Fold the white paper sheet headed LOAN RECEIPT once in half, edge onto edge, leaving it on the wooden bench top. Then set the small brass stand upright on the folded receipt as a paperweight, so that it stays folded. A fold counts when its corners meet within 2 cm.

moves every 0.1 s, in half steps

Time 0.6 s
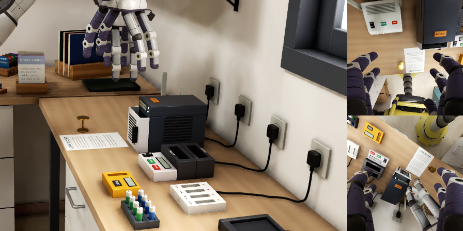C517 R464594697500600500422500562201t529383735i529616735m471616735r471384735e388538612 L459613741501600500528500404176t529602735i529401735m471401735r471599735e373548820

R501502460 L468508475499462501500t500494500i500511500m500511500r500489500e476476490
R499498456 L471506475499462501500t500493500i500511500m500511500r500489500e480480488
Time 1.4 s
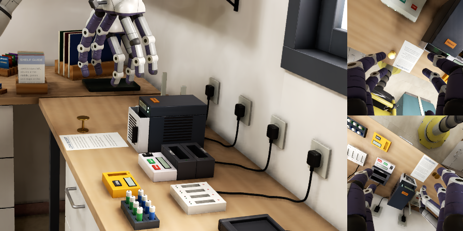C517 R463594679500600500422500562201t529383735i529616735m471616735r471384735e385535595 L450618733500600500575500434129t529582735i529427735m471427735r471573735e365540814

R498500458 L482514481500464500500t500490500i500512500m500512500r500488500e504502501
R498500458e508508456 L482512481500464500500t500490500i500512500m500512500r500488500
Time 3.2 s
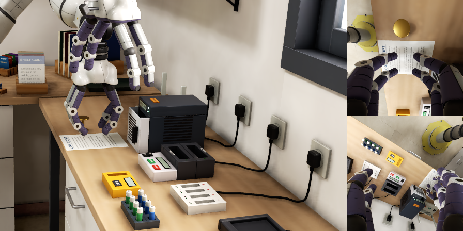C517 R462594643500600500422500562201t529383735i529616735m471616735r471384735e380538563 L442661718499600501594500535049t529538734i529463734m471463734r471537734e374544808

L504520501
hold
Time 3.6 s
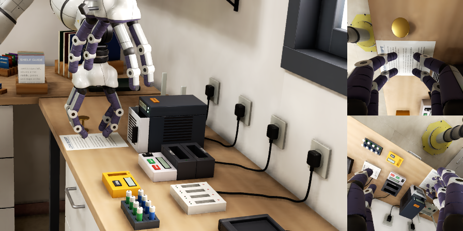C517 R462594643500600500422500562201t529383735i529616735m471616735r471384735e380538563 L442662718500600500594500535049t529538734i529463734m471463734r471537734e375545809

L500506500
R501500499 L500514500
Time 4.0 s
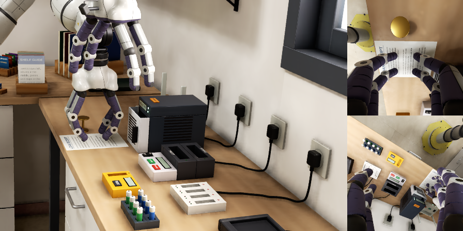C517 R462594643500600500422500562201t529383735i529616735m471616735r471384735e380538563 L442666718500600500594500535049t529538734i529463734m471463734r471537734e375546808

L501516499
L500510500
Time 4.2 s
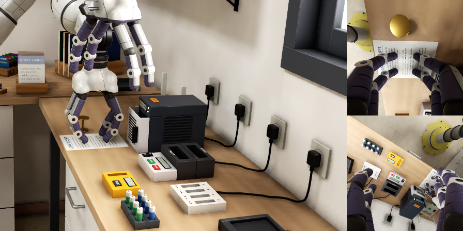C517 R462594643500600500422500562201t529383735i529616735m471616735r471384735e380538563 L442667718500600500594500535049t529538734i529463734m471463734r471537734e376546809

L499506501
L500506500
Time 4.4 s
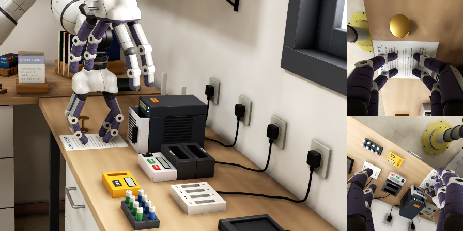C517 R462594643500600500422500562201t529383735i529616735m471616735r471384735e380538563 L442668718500600500594500535049t529538734i529463734m471463734r471537734e376546809

L500508500
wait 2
Li500499501
R500500500 Lm500499501
hold
Li500498501r500501501
Lm500498501
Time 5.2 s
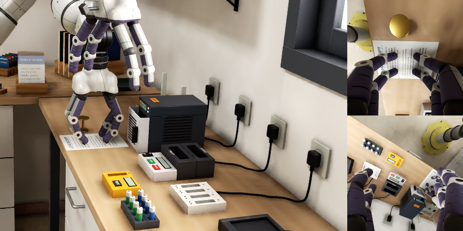C517 R462594643500600500422500562201t529383735i529616735m471616735r471384735e380538563 L442668718500600499594500535049t529538734i529463734m471463735r471537734e376547809

Li500499501m500500501r500500501
Lt500495500i500504500m500505500r500495500
L500506500
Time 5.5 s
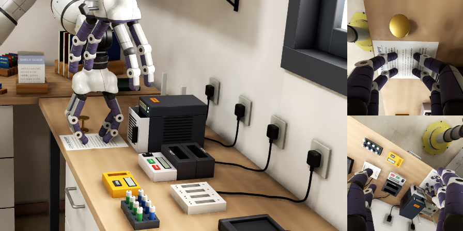C517 R462594643500600500422500562201t529383735i529616735m471616735r471384735e380538563 L442667718500600499594500535048t529537734i529463734m471463735r471537735e376547809

Li500505500m500506500r500494500
Lt500496500i500504500m500505500r500495500
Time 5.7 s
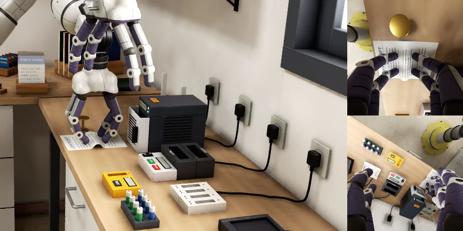C517 R462594643500600500422500562201t529383735i529616735m471616735r471384735e380538563 L442668718500600499594500535042t529533734i529466734m471467735r471533735e376547809

Lt500496500i500504500m500505500r500495500
Lt500496500i500504500m500505500r500495500
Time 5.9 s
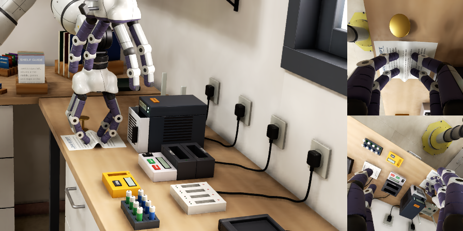C517 R462594643500600500422500562201t529383735i529616735m471616735r471384735e380538563 L442668718500600499594500535037t529531734i529468734m471470735r471530735e376547809

Lt500496500i500504500m500505500r500495500
L499508501t500496500i500504500m500505500r500495500
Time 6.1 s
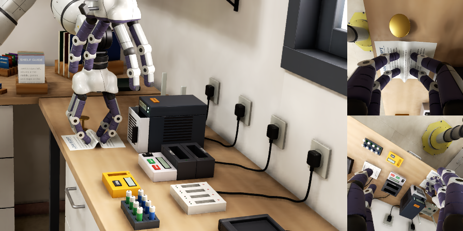C517 R462594643500600500422500562201t529383735i529616735m471616735r471384735e380538563 L442668718500600499594500535033t529529734i529470734m471473734r471528735e376547809

Lt500496500i500504500m500505500r500495500
L499506501t500496500m500505500r500495500
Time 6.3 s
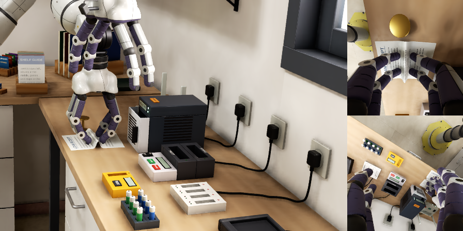C517 R462594643500600500422500562201t529383735i529616735m471616735r471384735e380538563 L442668718501600499594500535028t529526734i529473734m471475734r471525734e376546809

L500506500t500496500i500504500m500505500r500495500
Lt500496500m500505500r500495500
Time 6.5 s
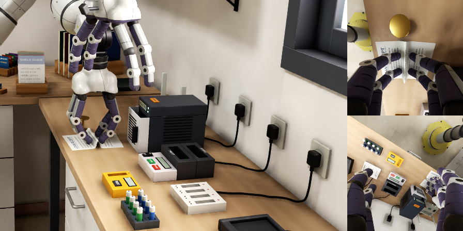C517 R462594643500600500422500562201t529383735i529616735m471616735r471384735e380538563 L442668718501600500594500535024t529524734i529474734m471478734r471522734e376546809

Lt500496500i500503500m500504500r500495500
Lt500496500i500503500m500504500r500495500
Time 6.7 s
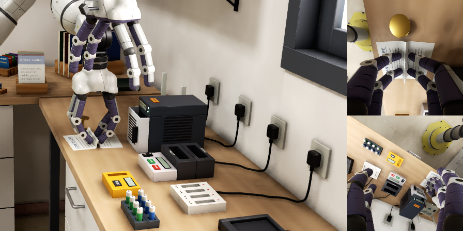C517 R462594643500600500422500562201t529383735i529616735m471616735r471384735e380538563 L442668718501600500594500535019t529521734i529476734m471481734r471519734e376546809

L499508501t500496500i500503501m500504500r500495500
Lt500496500i500503501m500504500r500495500
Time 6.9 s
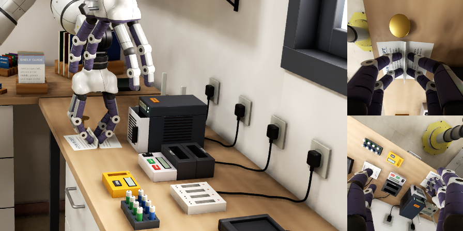C517 R462594643500600500422500562201t529383735i529616735m471616735r471384735e380538563 L442668718501600500594499535015t529519734i529478734m471483734r471516734e376546809

Lt500496500i500503500m500504500r500495500
L500506500t500496500i500504500m500504500r500495500
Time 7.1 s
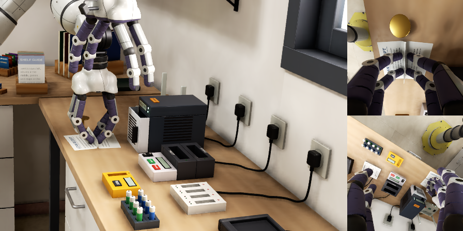C517 R462594643500600500422500562201t529383735i529616735m471616735r471384735e380538563 L442668718501600500594500535010t529516734i529480734m471485734r471513734e376546809

Lt500496500m500504500r500495500
Li500503500m500504500r500496500
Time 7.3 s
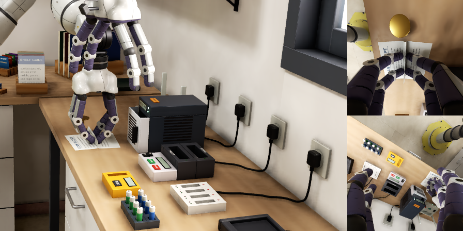C517 R462594643500600500422500562201t529383735i529616735m471616735r471384735e380538563 L442668718501600500594500535006t529514734i529482734m471486734r471512735e376546809

Lt500496501i500504501m500505500r500495500
L500508500t500496501m500501500r500499500
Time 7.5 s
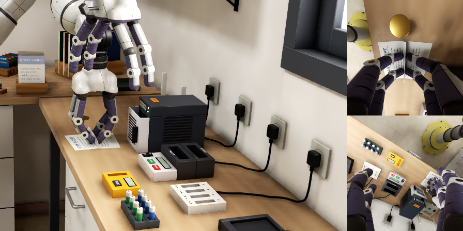C517 R462594643500600500422500562201t529383735i529616735m471616735r471384735e380538563 L442667718501600499594500535003t529512734i529484734m471486735r471511735e376546809

Lt500496500i500504500m500500499
Lt500494500i500506500r500500499
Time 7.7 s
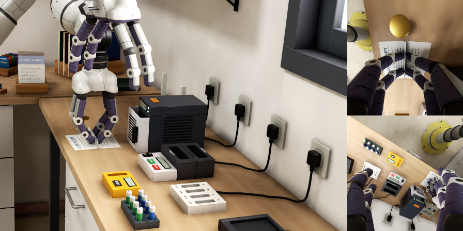C517 R462594643500600500422500562201t529383735i529616735m471616735r471384735e380538563 L442667718501600499594499535000t529510735i529485735m471486735r471511735e376546809

L499508499t500498499
Lt500494497i500509496m500510497r500490496
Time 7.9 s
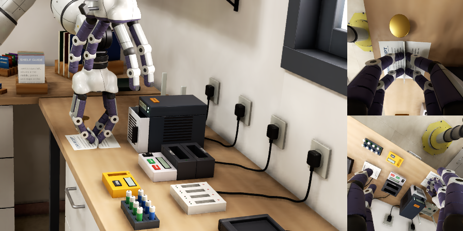C517 R462594643500600500422500562201t529383735i529616735m471616735r471384735e380538563 L442667718501600500594499535000t529510736i529485736m471486734r471511735e376546808

L499508501t500483491i500523488m500524490r500476489
Lt500473486i500535481m500536482r500463481
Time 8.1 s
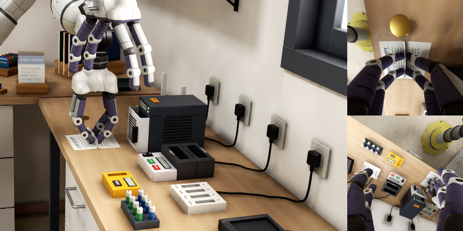C517 R462594643500600500422500562201t529383735i529616735m471616735r471384735e380538563 L442667718500600500594500535000t529510735i529486735m471486735r471511735e376546808

Lt500472486i500538480m500538480r500461479
Lr500461479
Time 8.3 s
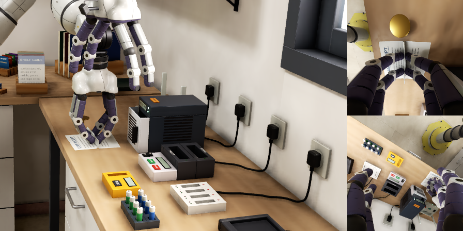C517 R462594643500600500422500562201t529383735i529616735m471616735r471384735e380538563 L442667718500600500594500535000t529509735i529486735m471486734r471511735e376546809

L500504500
hold
L500500500
L496484499
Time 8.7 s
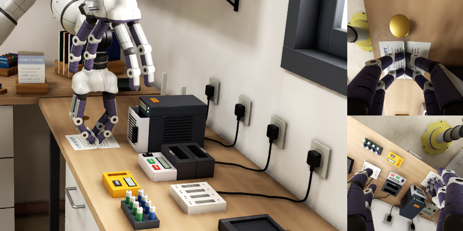C517 R462594643500600500422500562201t529383735i529616735m471616735r471384735e380538563 L442667718500600500594500535000t529509735i529485735m471486734r471511735e376546809

L490458496
L476434490
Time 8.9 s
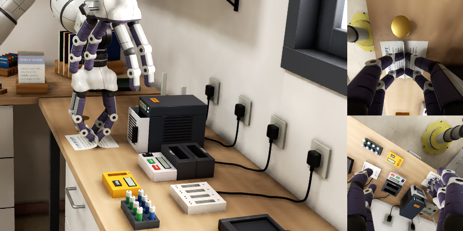C517 R462594643500600500422500562201t529383735i529616735m471616735r471384735e380538563 L441664718500600500594500535000t529509735i529485735m471486734r471511735e375545809

L459426484
L442438478
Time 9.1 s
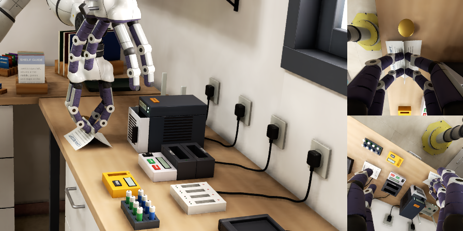C517 R462594643500600500422500562201t529383735i529616735m471616735r471384735e380538563 L438656716501600499594499535000t529509735i529485735m471486734r471511735e371542810

L430452471501502501500e461468491
L420470466e462470487
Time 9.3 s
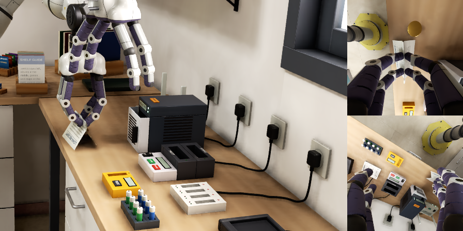C517 R462594643500600500422500562201t529383735i529616735m471616735r471384735e380538563 L431651713501600500594499535000t529509735i529485735m471486734r471511735e366539809

L414482463e465472487
L413494465e469476488
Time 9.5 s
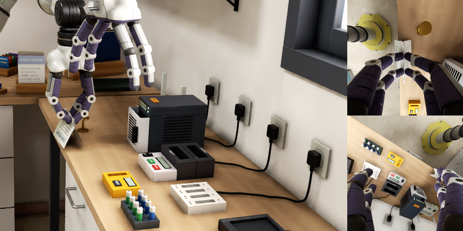C517 R462594643500600500422500562201t529383735i529616735m471616735r471384735e380538563 L422648710502600500594498535000t529509735i529485735m471486734r471511735e362536808

L413502465e473480487
L423520466e483486486
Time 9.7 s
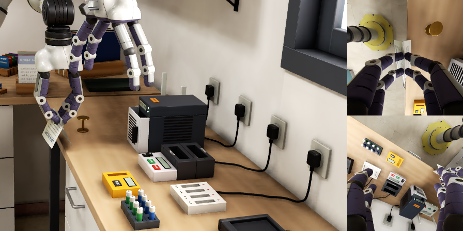C517 R462594643500600500422500562201t529383735i529616735m471616735r471384735e380538563 L413648706502600500594498535000t529509735i529485735m471486734r471511735e358533806

L437542469e499494482
L483552486e520508486
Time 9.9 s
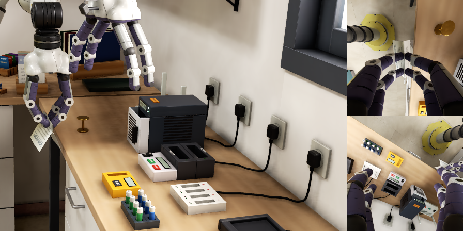C517 R462594643500600500422500562201t529383735i529616735m471616735r471384735e380538563 L406652703502600501594498535000t529509735i529485735m471486734r471511735e357531804

L534548506e538522499
L573534524e548532512
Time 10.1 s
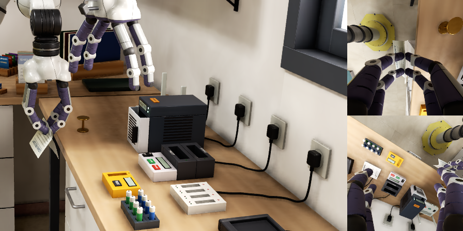C517 R462594643500600500422500562201t529383735i529616735m471616735r471384735e380538563 L408657703502600501594498535000t529509735i529485735m471486734r471511735e360533802

L586518531e545534518
L587508533499500501500e538530516
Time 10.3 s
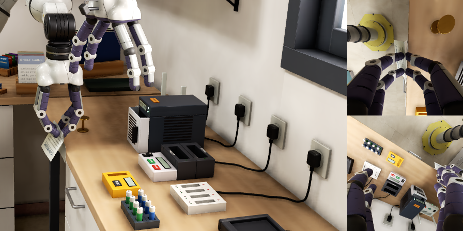C517 R462594643500600500422500562201t529383735i529616735m471616735r471384735e380538563 L417659706500600500594500534000t529509735i529485735m471486734r471511735e365537804

L589504531e532526513
L591508534e532526508
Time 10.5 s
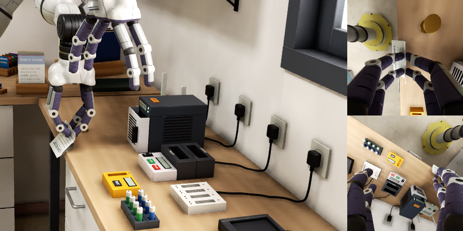C517 R462594643500600500422500562201t529383735i529616735m471616735r471384735e380538563 L426660709499600500594501534000t529509735i529485735m471486734r471511735e369540806

L587512533e532526505
L579516530e527522502
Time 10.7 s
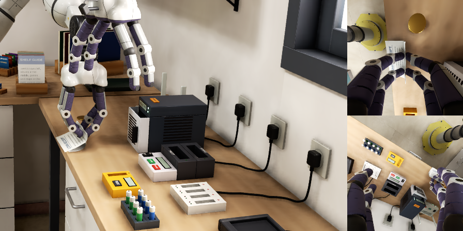C517 R462594643500600500422500562201t529383735i529616735m471616735r471384735e380538563 L435661713498600499594502534000t529509735i529485735m471486734r471511735e373543807

L565516524
L541512513
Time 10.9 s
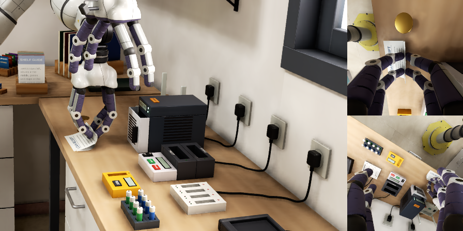C517 R462594643500600500422500562201t529383735i529616735m471616735r471384735e380538563 L442662715498600499594502534000t529509735i529485735m471486734r471511735e376546807

L518504505
hold
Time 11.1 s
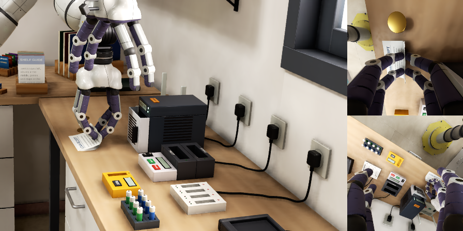C517 R462594643500600500422500562201t529383735i529616735m471616735r471384735e380538563 L445663716498600499594502534000t529509735i529485735m471486734r471511735e377547807

hold
hold
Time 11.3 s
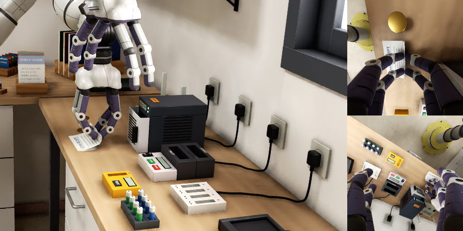C517 R462594643500600500422500562201t529383735i529616735m471616735r471384735e380538563 L445663716500600500594501535000t529509735i529485735m471486734r471511735e377546807

Lt500480489i500531484m500531484r500469483
L500500500t500505496i500505494m500504494r500497494
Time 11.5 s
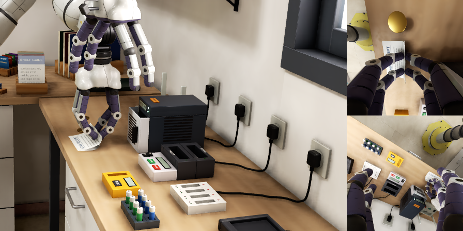C517 R462594643500600500422500562201t529383735i529616735m471616735r471384735e380538563 L445663716500600500594500534000t529509735i529485735m471486734r471511735e377546807

Lt500523499i500476499m500476499r500527499
Lt500531501i500467501m500467501r500536501
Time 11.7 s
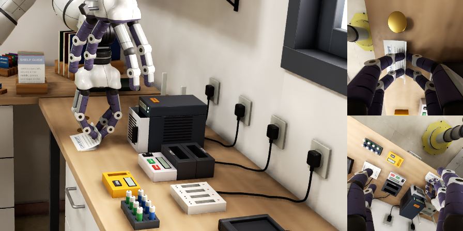C517 R462594643500600500422500562201t529383735i529616735m471616735r471384735e380538563 L445663716500600500594500534000t529512732i529487732m471486732r471512733e376546807

Lt500533502i500465503m500465503r500537502
Lt500518501i500483501m500482501r500518501
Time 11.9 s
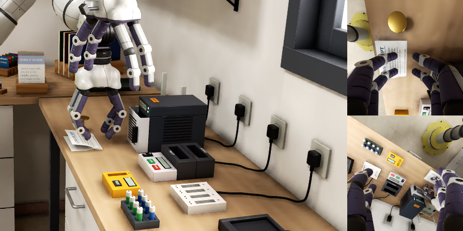C517 R462594643500600500422500562201t529383735i529616735m471616735r471384735e380538563 L445663716500600500594500534056t529540734i529458734m471459734r471542734e376546807

Lm500494500
hold
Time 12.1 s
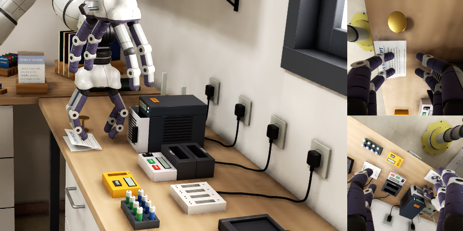C517 R462594643500600500422500562201t529383735i529616735m471616735r471384735e380538563 L445663716500600500594500534069t529547734i529453734m471452734r471548734e376546807

Lm500501500r500499500
hold
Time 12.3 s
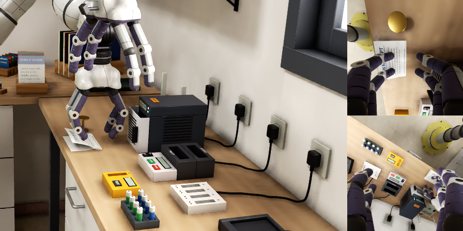C517 R462594643500600500422500562201t529383735i529616735m471616735r471384735e380538563 L445663716500600500594500534069t529547735i529453734m471452734r471547734e376546807

hold
hold
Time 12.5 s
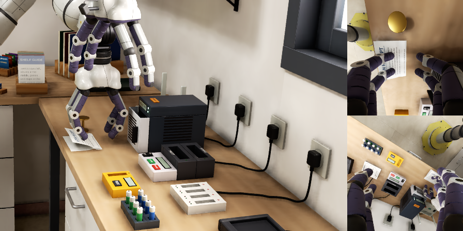C517 R462594643500600500422500562201t529383735i529616735m471616735r471384735e380538563 L445663716500600500594500534069t529547735i529453734m471453734r471547734e376546807

L500482503
L499454504
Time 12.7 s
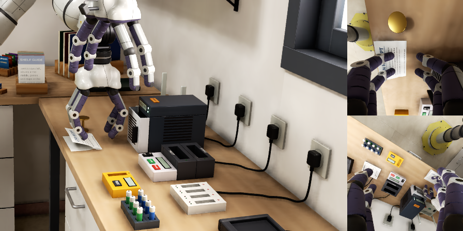C517 R462594643500600500422500562201t529383735i529616735m471616735r471384735e380538563 L445662716500600500594500534069t529547735i529453734m471453734r471547734e376546807

L493426513
L484414527
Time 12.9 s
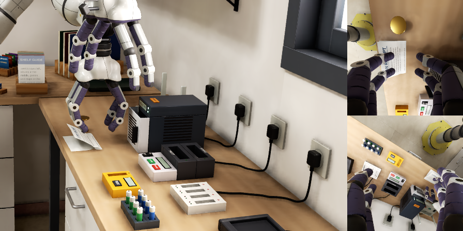C517 R462594643500600500422500562201t529383735i529616735m471616735r471384735e380538563 L444654717500600500594500534069t529547735i529453734m471453734r471547734e373544808

L475418546e450476540
L465432567e448486561
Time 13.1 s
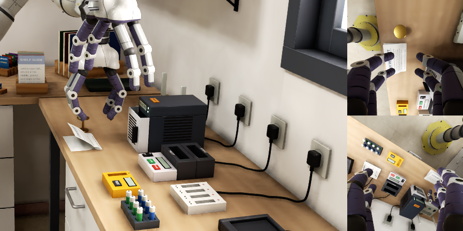C517 R462594643500600500422500562201t529383735i529616735m471616735r471384735e380538562 L442645722501600500594499534069t529547735i529453734m471453734r471547734e368542813

L458460580e462514590
L453484590501500501500e464524598
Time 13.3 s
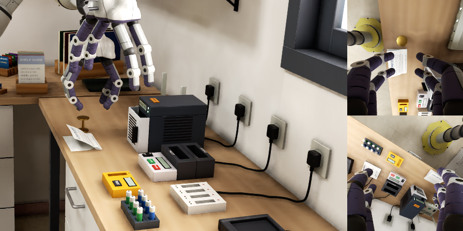C517 R462594643500600500422500562201t529383735i529616735m471616735r471384735e380538562 L437640730501600499594499534069t529547735i529453734m471453734r471547734e363542822

L455510588
L456530581e477536586
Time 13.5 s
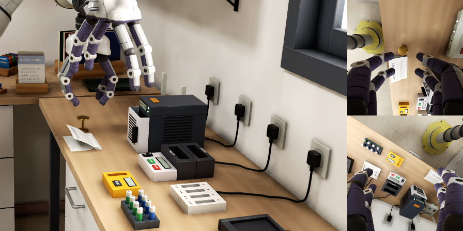C517 R462595643500600500422500562201t529383735i529616735m471616735r471384735e380538562 L433641739502600499594498534069t529547735i529453734m471453734r471547734e359545832

L466544563e497548575
L479550545
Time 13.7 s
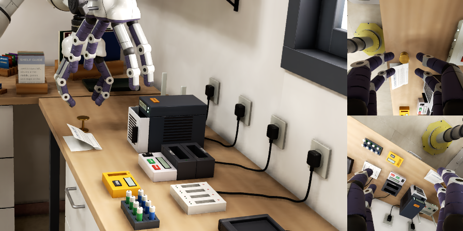C517 R462594643500600500422500562201t529383735i529616735m471616735r471384735e380538562 L429645746502600499594498534069t529547735i529453734m471453734r471547734e357549841

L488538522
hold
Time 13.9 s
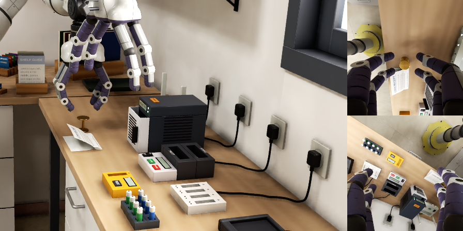C517 R462594643500600500422500562201t529383735i529616735m471616735r471384735e380538563 L427649749501600499594499534069t529547735i529453734m471453734r471547734e357552844

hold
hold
